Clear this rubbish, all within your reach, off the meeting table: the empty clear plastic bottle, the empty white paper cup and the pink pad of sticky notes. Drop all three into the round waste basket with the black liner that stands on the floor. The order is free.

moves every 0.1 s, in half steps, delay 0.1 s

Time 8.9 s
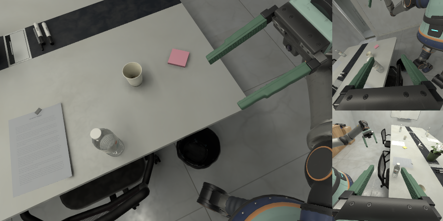C568 R519570285419543460456501590080e593609323 L456597217553541574566535434080e464610127

hold
R490510500502502497500
R476524500505506489500
R465534497508510479500
R461540496510512473500
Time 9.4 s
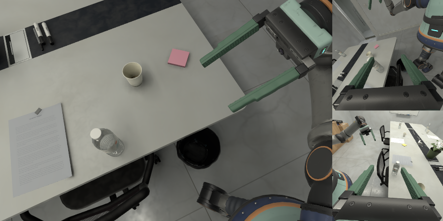C568 R515573285421548463458501591080e594607323 L456597217553541574566535434080e464610126

R458544497511512471500
R454546499511514471500
R444552499510518473500
R431560497508520479500
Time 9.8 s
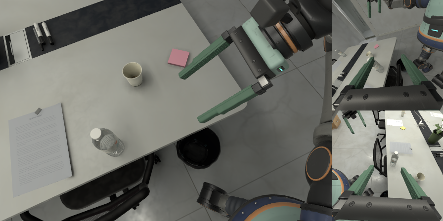C568 R506583285430567475468501595080e596591324 L456597217553541574566535434080e464610126

R421566497505522484500
R418564497501520491500
R415562495502518497500
R413560494502516501500e437428484
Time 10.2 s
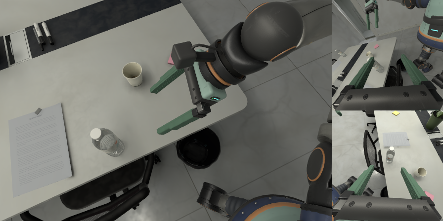C568 R491596284436576487481501598080e591570322 L456597217553541574566535434080e464610126

R411560493500514503500e423440484
R409558493500512503500e411446480
R411556493500512503500
R414556489499510502500
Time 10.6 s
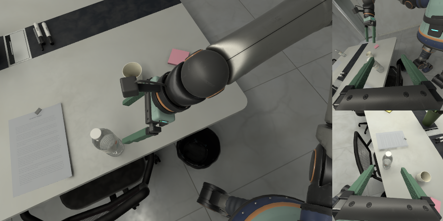C568 R473609283436576495492500600080e574555318 L456597217553541574566535434080e464610126

R424548489500508500500
R440538491500506500500e427500482
R462522495e458512497
hold
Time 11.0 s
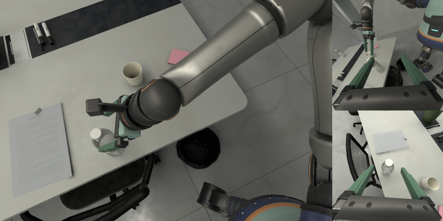C568 R456621280436577500499500600080e555550312 L456597217553541574566535434080e464610126

R497500500
R500498500
hold
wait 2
R499498502
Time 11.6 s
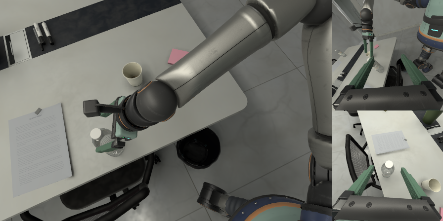C568 R455621281436577499499500600080e553552312 L456597217553541574566535434080e464610126

hold
hold
R500502500500500500468
R491518499
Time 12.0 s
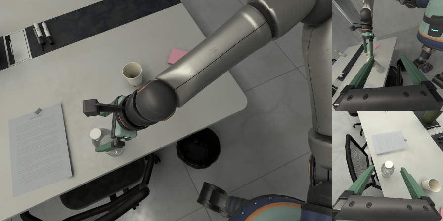C568 R455621281436577499499500600080e553552312 L456597217553541574566535434080e464610126

R481538499
R473548500
R467548501
R470540500
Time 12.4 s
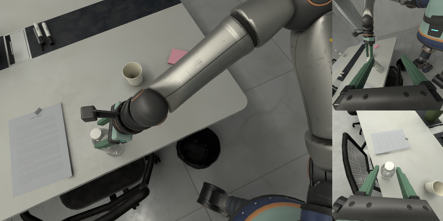C568 R451628281436577499499500600050e547553311 L456597217553541574566535434080e464610126

R477530498e473524500
R487516498e486520505
hold
hold
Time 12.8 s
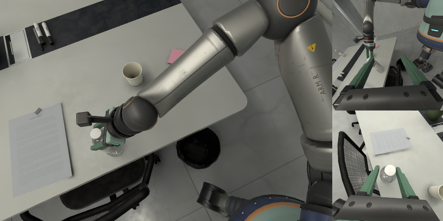C568 R446635281436577499499500600048e541558311 L456597217553541574566535434080e464610126

hold
R500500500498500499478
hold
hold
hold
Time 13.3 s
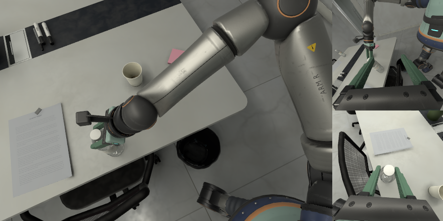C568 R446634281436577499499500600041e541558311 L456597217553541574566535434080e464610126

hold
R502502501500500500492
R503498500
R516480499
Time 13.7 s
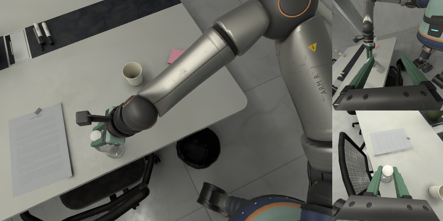C568 R446634280436577499499500600030e542558311 L456597217553541574566535434080e464610126

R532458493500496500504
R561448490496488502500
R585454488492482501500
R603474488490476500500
